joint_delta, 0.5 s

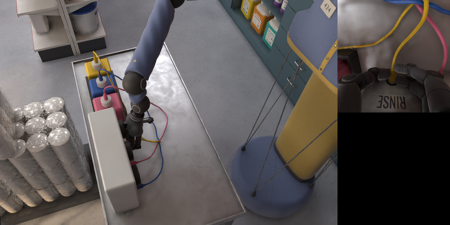R joints 68 30 -92 80 -61 -28 45, 887 -159 49, 28 0 -96, 5 100 1, 7, tips 0 -18 160, 15 10 161, -15 14 162. Torso joints 905. Camera 995 572 1275, -22 -54 -81, -92 38 0

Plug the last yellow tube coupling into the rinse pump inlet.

R502488502467506512480493t500526481i500480487m500475485
